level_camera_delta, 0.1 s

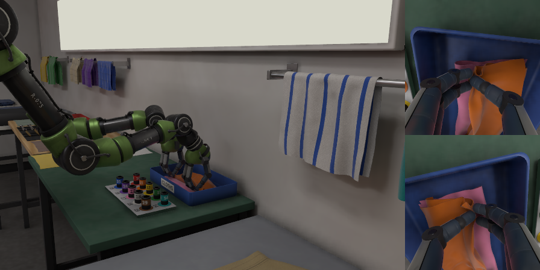R -15 451 1234, 0 100 0, -90 0 -43, 0, tips 0 -4 143, 12 9 145, -12 12 145. L -111 451 1389, 1 100 0, 84 -1 54, 0, tips 0 5 143, 12 -8 145, -12 -7 145. Base. Camera 487, 0 21 98, 100 0 0

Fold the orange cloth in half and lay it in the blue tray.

R498501500500500501500t500505497i500492497m500497499 L499501499500500501500t500494497i500505498m500505498 B500500500
